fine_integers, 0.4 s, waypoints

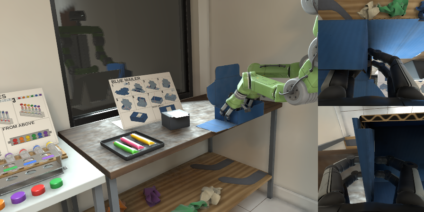R 566 -210 6, 7 0 -100, 4 100 0, 14, tips 19 -15 126, 18 14 126, -18 14 126, -18 -14 126. L 566 39 36, 55 -4 -83, 8 100 1, 0, tips 18 -3 141, 18 -16 147, -18 -6 143, -18 8 144. Base. Camera -193 1085 426, 77 -59 -24, -62 -78 -7
56631,-21025,560,591,30721,-32,1375,1919,-1545,12649,1842,1430,12599,-1842,1441,12619,-1842,-1450,12622,56635,3884,3641,989,25517,-229,0,1793,-254,14125,1842,-1623,14722,-1842,-599,14342,-1842,755,14390,0,0,0

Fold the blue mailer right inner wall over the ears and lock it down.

56606,-21086,583,593,30725,-36,1814,1922,-1744,12659,1842,1719,12597,-1842,1733,12617,-1842,-1544,12622,56645,3878,3556,970,25500,-212,0,1805,-1313,13439,1842,-74,14154,-1842,966,13515,-1842,-836,13633,5,-14,-5
